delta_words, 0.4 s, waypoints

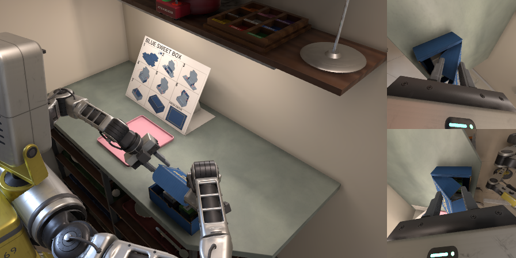R 24 837 696, -2 93 38, -60 29 -75, 46. L -106 865 859, 62 78 2, 74 -59 32, 35. Base. Camera 983, 0 63 78, 100 0 0

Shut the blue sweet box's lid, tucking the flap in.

R left 41 up 4 away 34 tipnear 9 cw 7 tipleft 6 L down 1 tipaway 0 close 1 B500500500
